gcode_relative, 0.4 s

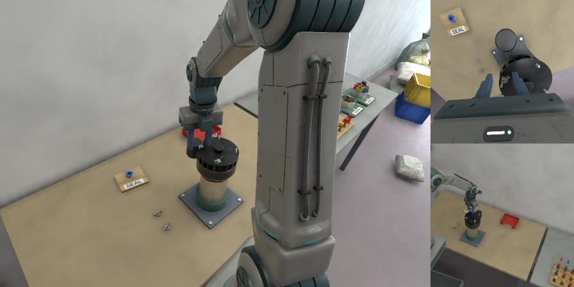R 435 -213 1042, 0 1 -100, -43 -90 0, 41. Base. Camera 65 210 1529, 45 -61 -65, -75 -66 10

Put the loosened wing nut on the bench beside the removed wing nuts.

G91 G1 X-4.6 Y-1.5 Z-2.1 A0.1 B0.2 C0.0 S7.7
